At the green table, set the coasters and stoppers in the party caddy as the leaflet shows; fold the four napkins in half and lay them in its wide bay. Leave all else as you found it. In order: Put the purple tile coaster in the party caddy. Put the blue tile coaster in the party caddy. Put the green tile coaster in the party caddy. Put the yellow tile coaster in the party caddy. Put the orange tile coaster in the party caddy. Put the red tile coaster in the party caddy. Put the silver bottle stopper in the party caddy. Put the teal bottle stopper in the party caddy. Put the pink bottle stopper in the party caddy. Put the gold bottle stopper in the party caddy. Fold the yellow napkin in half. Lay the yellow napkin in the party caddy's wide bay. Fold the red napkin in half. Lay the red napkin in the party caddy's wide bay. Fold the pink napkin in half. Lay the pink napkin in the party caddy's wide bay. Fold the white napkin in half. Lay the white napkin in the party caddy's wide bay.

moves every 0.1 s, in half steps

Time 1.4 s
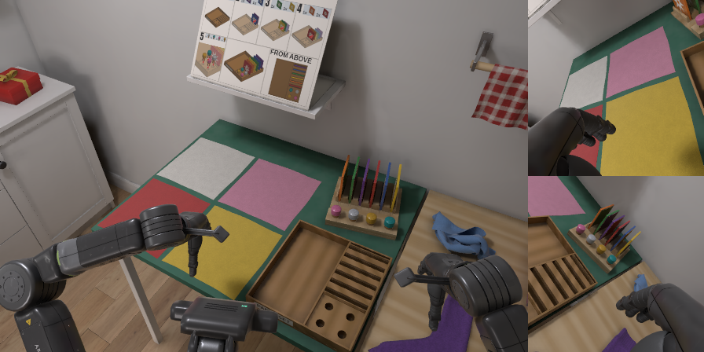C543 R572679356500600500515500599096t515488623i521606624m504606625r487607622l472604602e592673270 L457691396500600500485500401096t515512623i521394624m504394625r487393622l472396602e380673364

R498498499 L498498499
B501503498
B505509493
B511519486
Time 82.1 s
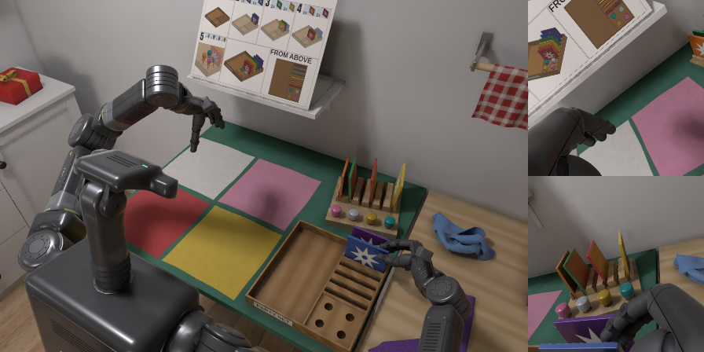C543 R569715409433553552562500579011t515532624i525559626m506558625r490542557l478541551e548692297 L458664468500600500448500414096t515512623i521394624m504394625r487393622l472396602e383661466

Ri499504499m501507501r500499504l500499504
Rm501507501r500498504l500499503
Rm501507501r500499505l500500502
Rm501507501
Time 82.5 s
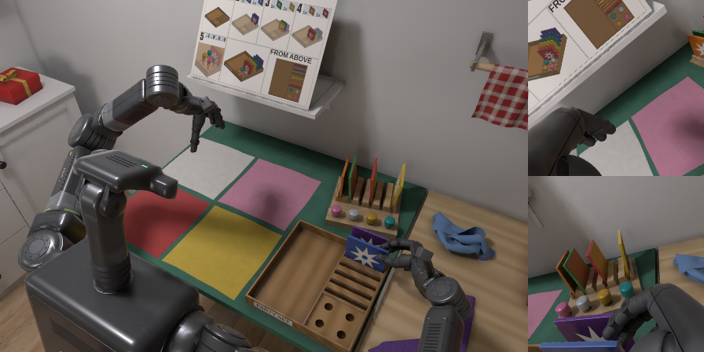C543 R569715409433553552562500579014t515532624i524562625m506560624r490540563l478540556e548692296 L458664468500600500448500414096t515512623i521394624m504394625r487393622l472396602e383661466

R501494498m501508502r500501503l501500502
R506490496r500500502
R511484492m501508503r500500501l500500502
R512482488l500500502
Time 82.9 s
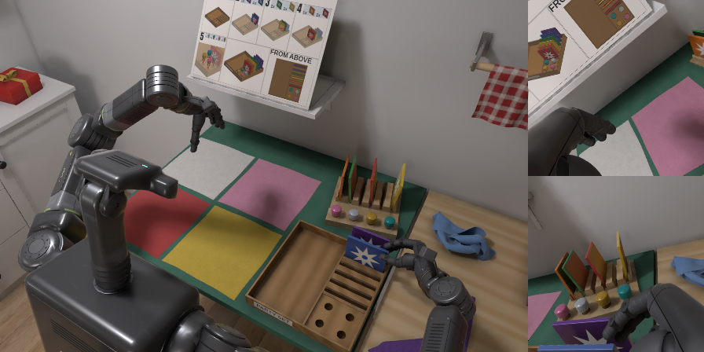C543 R571713408433553552562500579018t515532624i524562625m507568626r490540566l478540558e548691296 L458664468500600500448500414096t515512623i521394624m504394625r487393622l472396602e383661466

R516480485m500498500
R516480485i500501500m499495499
R513482486m499495499l501499501
R510486489
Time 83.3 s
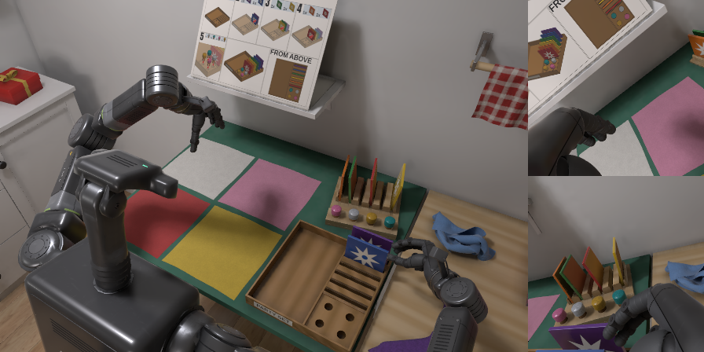C543 R574711405433553552562500579017t515531624i524562625m506564626r490540566l478540559e548690296 L458664468500600500448500414096t515512623i521394624m504394625r487393622l472396602e383661466

R503490493
R499494497
hold
hold
R499488502500502500500t500499500
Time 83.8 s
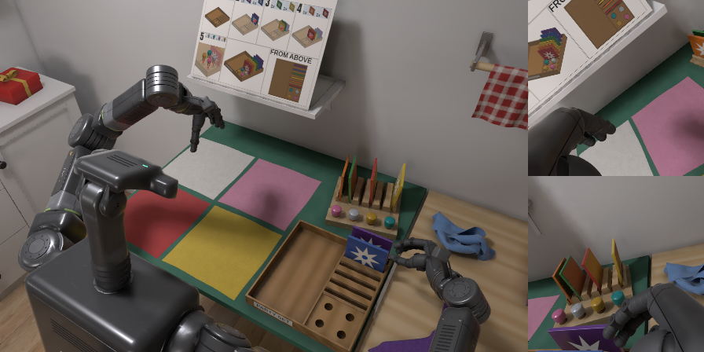C543 R575710405433553552562500579016t515531624i524562625m506563626r490540566l479539560e548690296 L458664468500600500448500414096t515512623i521394624m504394625r487393622l472396602e383661466

R499478502498506499500i500501500m500501500
R498462508496514498500
R498454514495522497500t500498500i500502500
R492454527495528497500i500501500
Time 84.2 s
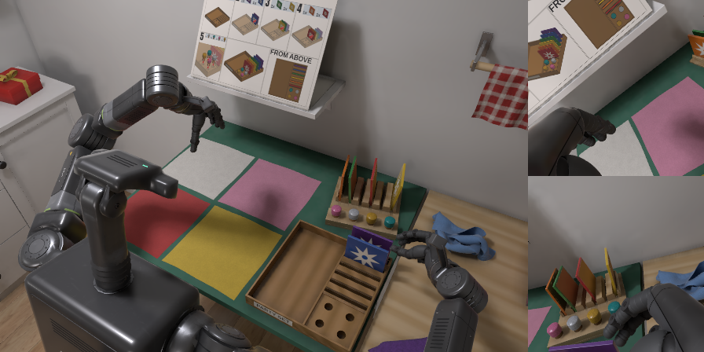C543 R575702407440555558570501571019t515530624i524564625m506564626r490540566l479539560e547687295 L458664468500600500448500414096t515512623i521394624m504394625r487393622l472396602e383661466

R485464542495532497500
R475478557493534497500
R470490568492536498500
R469496571492538498500
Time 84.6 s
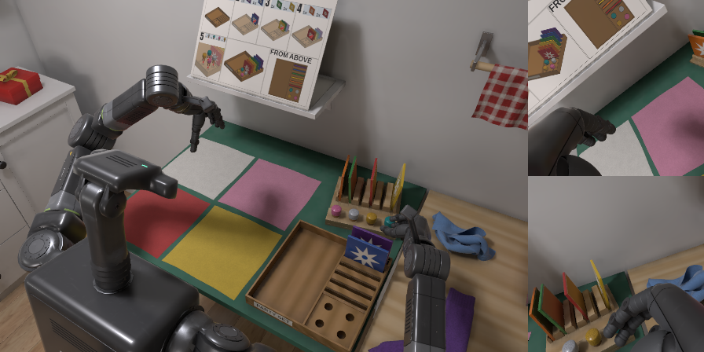C543 R571699420456559567585504552020t515529624i524564625m506564626r490540566l479539560e549690300 L458664468500600500448500414096t515512623i521394624m504394625r487393622l472396602e383661466

R470498574493540497500
R469496576493540497500e518538593
R470496574493540497500e514534606
R470496574493540497500e509530617
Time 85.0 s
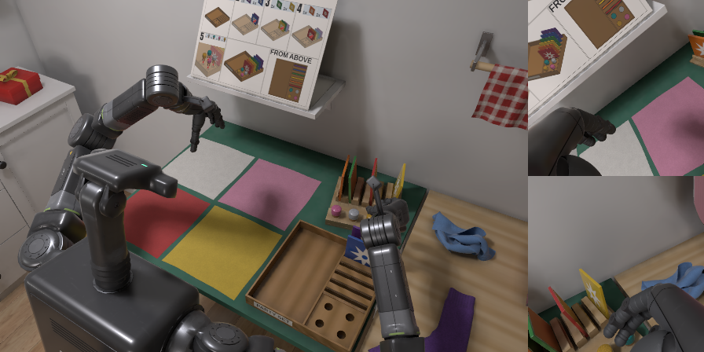C543 R566699436477564573596504526020t515529624i524564625m506564626r490540566l479539560e553698317 L458664468500600500448500414096t515512623i521394624m504394625r487393622l472396602e383661466

R469500576493540497500
R469498576493538497500
R467498575493538497500
R467498575490538498500
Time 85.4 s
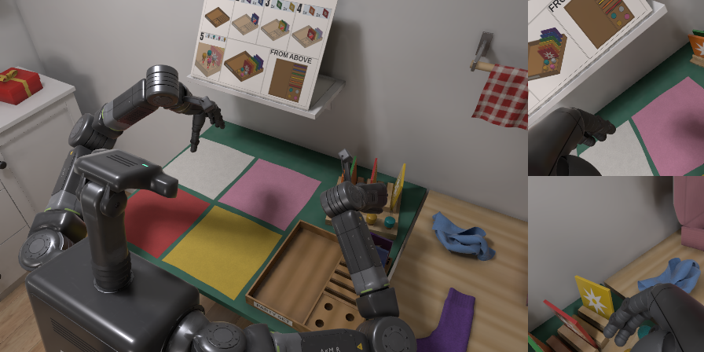C543 R560700452499568573600503499020t515529624i524564625m506564626r490540566l479539560e551702344 L458664468500600500448500414096t515512623i521394624m504394625r487393622l472396602e383661466

R468500573490538498500
R472502569493534497500
R477508562495530497500
R489516552496522498500e464488572
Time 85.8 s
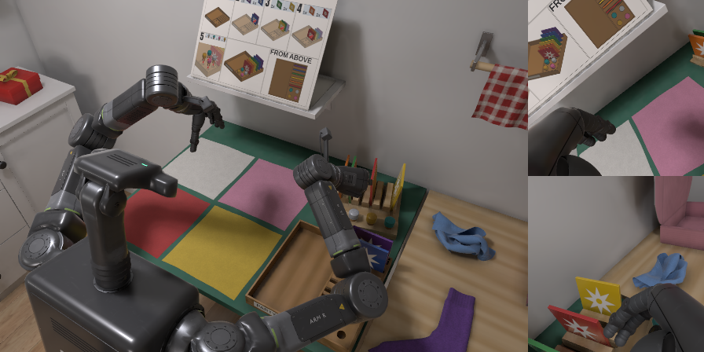C543 R556701466516572568597501476020t515529624i524564625m506564626r490540566l479539560e543700368 L458664468500600500448500414096t515512623i521394624m504394625r487393622l472396602e383661466

R497524543496516498500
R507526532498510499500
R507528528498508499500
R507526523
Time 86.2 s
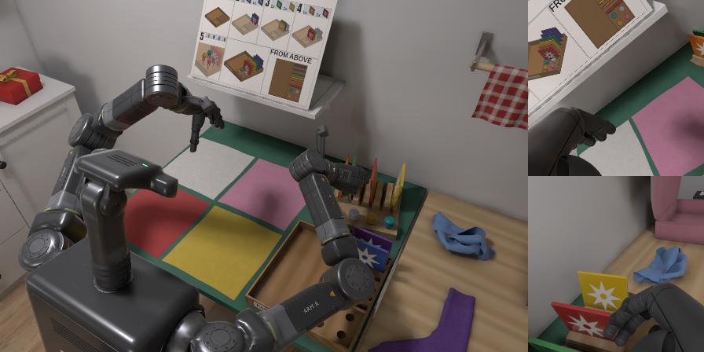C543 R557707473521573565595500469020t515529624i524564625m506564626r490540566l479539560e538700376 L458664468500600500448500414096t515512623i521394624m504394625r487393622l472396602e383661466

R505522518
R505516513500502500500
R504514511
R502510510
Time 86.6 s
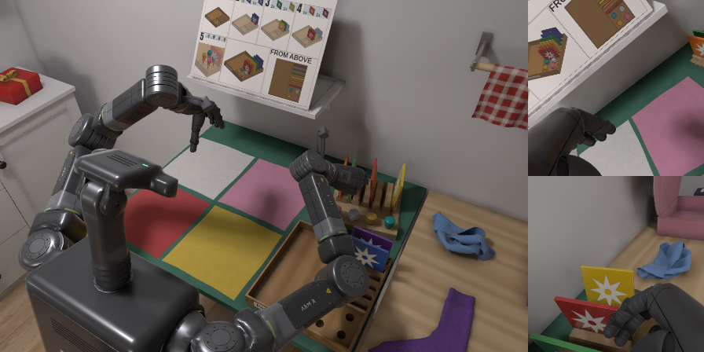C543 R559711476522573564595500468020t515529624i524564625m506564626r490540566l479539560e536701379 L458664468500600500448500414096t515512623i521394624m504394625r487393622l472396602e383661466

R502512510
R504510511
R504512511
R502510510
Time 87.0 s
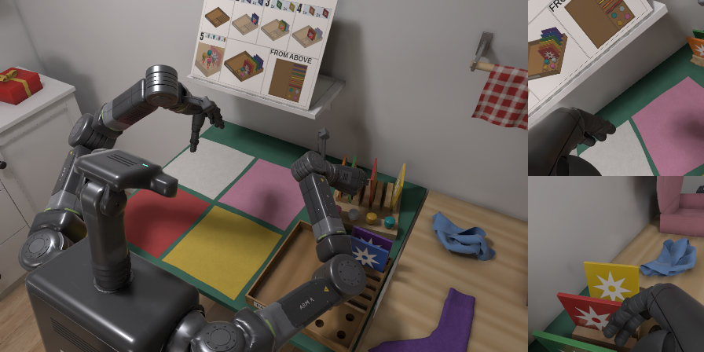C543 R559714479522573564595500468020t515529624i524564625m506564626r490540566l479539560e534702380 L458664468500600500448500414096t515512623i521394624m504394625r487393622l472396602e383661466

R501508507
R500504504
R500504504
hold
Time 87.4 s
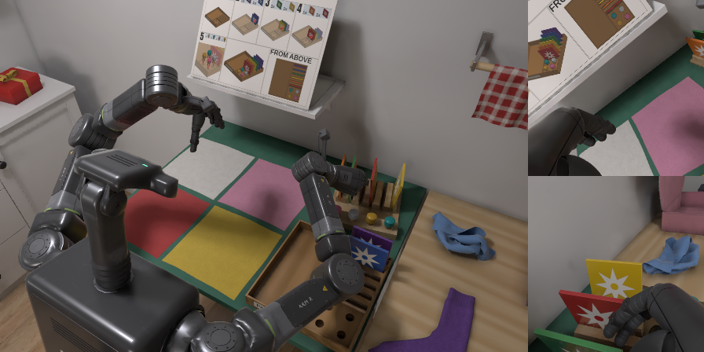C543 R560716480522573564595500468019t515530624i524564625m506564626r490540566l479539560e533702381 L458664468500600500448500414096t515512623i521394624m504394625r487393622l472396602e383661466

hold
hold
Rt500504500i500496500m500494500
hold
Rt500504500i500495500m500494499
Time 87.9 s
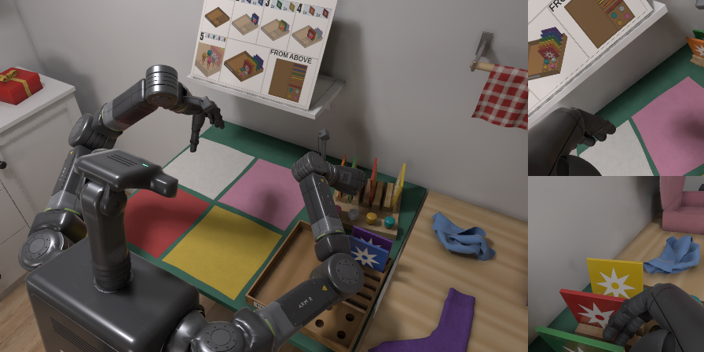C543 R560716480522573564595500468011t515534624i524561625m506559626r490540566l479539560e533702381 L458664468500600500448500414096t515512623i521394624m504394625r487393622l472396602e383661466

R499496497t500504500i500495500m500494499
Rt500504500i500495500m500495500
Rt500504500i500495500m500495500
Rt500499500i500495500m500501500
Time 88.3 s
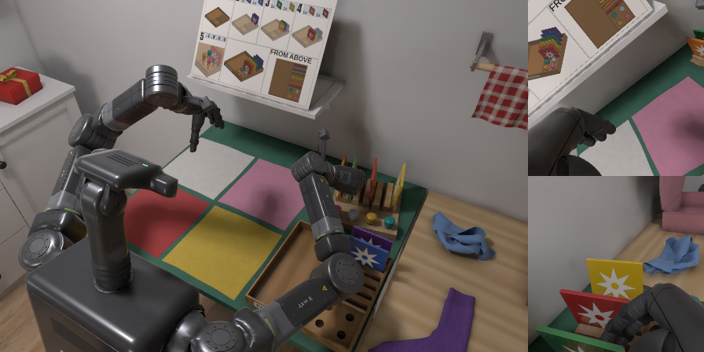C543 R560716480522573564595500468005t515535625i524555626m506555626r490540566l479539560e533702381 L458664468500600500448500414096t515512623i521394624m504394625r487393622l472396602e383661466

Ri500495500
Rt500507498i499499499m500496498l500500499
Rt501514496i499498498m500493497r500500498l500500498
Rt502519494i498496497m499491496r500500497l501500497
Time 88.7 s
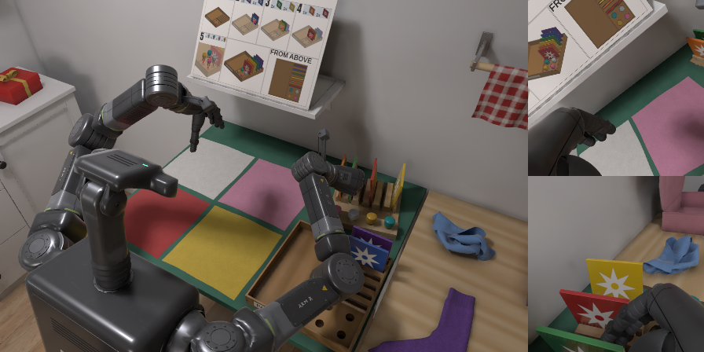C543 R560716480522573564595500468003t515536624i524554625m507555625r490540565l479539559e533702381 L458664468500600500448500414096t515512623i521394624m504394625r487393622l472396602e383661466

Rt502516495i499494498m499492497r500500497
Rr500500497l501501497
Rt501514495r500500497
Rm499491496r500500497l500500498
Ri498494497r500500497l500500498
hold
